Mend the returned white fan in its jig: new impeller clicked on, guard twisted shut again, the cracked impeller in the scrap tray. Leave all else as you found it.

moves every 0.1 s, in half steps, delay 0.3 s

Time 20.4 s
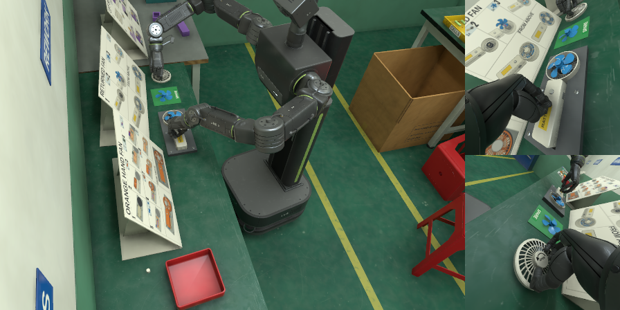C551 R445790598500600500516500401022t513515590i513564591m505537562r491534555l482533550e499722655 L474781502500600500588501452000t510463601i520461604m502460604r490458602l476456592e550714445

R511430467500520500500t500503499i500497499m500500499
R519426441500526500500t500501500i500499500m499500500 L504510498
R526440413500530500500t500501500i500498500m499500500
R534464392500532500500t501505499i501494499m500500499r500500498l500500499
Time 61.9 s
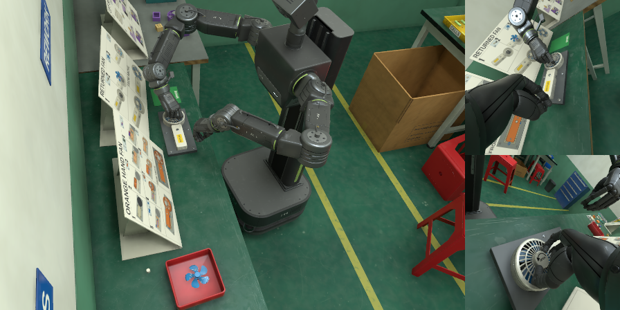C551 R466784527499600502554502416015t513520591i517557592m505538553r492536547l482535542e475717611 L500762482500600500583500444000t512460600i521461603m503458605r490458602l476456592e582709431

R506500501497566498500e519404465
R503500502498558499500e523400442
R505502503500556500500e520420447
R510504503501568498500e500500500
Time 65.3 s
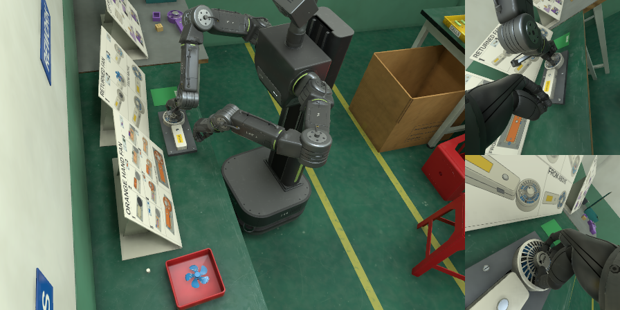C551 R466784527500600501445499584014t508521591i518557592m505538553r492536547l482535542e488694566 L500762482500600500583500444000t512460600i521461603m503458605r490458602l476456592e582709431

hold
hold
hold
R505500503498494499500t504507498i502491497 L503496499t495510503i501497501m500497500r499496501l499497501
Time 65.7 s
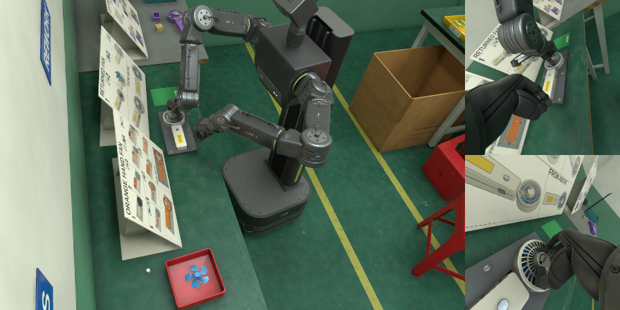C551 R466784527500600501444499583014t508521591i514557592m505538553r492536547l482535542e488694566 L500762482500600500583500444000t512460600i521461603m503458605r490458602l476456592e582709431

R505500503498490499500t500501500i500499500 L504494498t495528506i502483504m499483503r498481504l496483502
R505500503498490499500t500499500i500501500 L503492495t494544504i503461503m500460501r499461502l498468499
R503498502t499498500i499502500 L504490493t500543499i499460501m501461500r501462499l501464494
R503488502500492500500t499497500i499502500 L502490492t502529495i497468496l502477494
R502474504500486500500t499497500i499503500 L504490493t503514497m501487497r501487497l502489495
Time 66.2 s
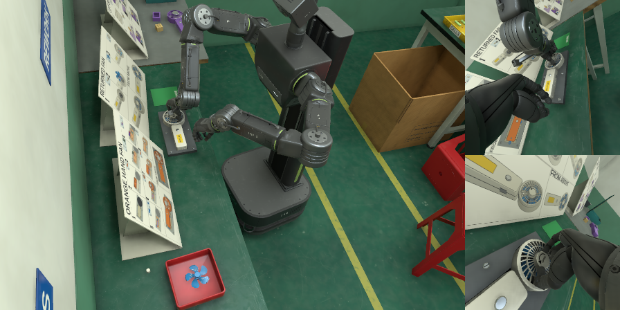C551 R466784528500600500441500581015t508520591i515558592m505538553r492536547l482535542e488693566 L500761481500600500583500444015t507477605i523450606m502447608r488446605l473445594e582709431

R503454507500474500500t502493500i499508500m500499504r500499503l500499503 L504492493t503505499i497493498m500494498l502494497
R506438513500466500500t504498500i499503500m500500505 L505492491t502500500
R511428521500458500500t503495500i499506499m500500505r500498506l500498505 L504490493t502499501
R516426533500456500500t503491504i500509504m500500505r500499503l500499502e516434563 L504490493
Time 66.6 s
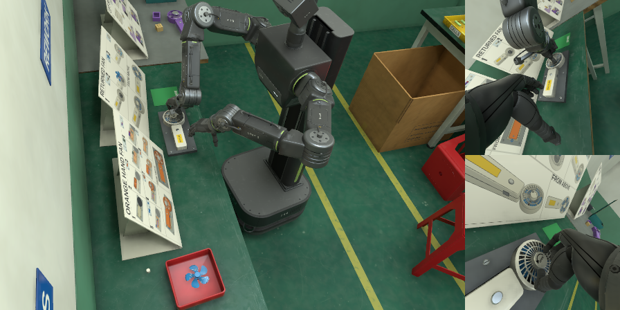C551 R467781528500600500435500576022t507516591i513563592m505537554r492536547l482535543e489690569 L500760480500600500583500444081t509513602i520411604m504412605r489411603l476416588e584709431

R523430544500454500500t502487509i500514511m500499504l500500501e519434574 L504492493i499501500
R529434552500454500500t503488512i500510512m500499503r500500502l501500501e530428576 L504492493
R532438556501456498500t501493508i500504507m500500502e540426575 Lt501499500
R530442555501458498500i500502502e540436577
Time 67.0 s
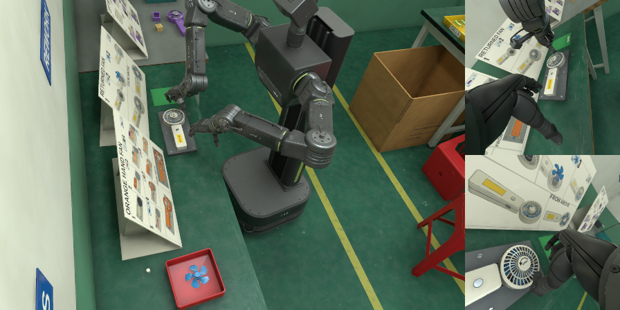C551 R469769532500600500418500557037t512506596i513575598m505537560r492534552l481533547e491679579 L501759478500600500583500444081t511512603i519411604m503410605r489410603l477413586e585709430

R525452545501466498500t500499501r500500502l500500501 Lt501499500
R517466534500474500500l500500501
R511480521t500499500l500500501
Rl500500501
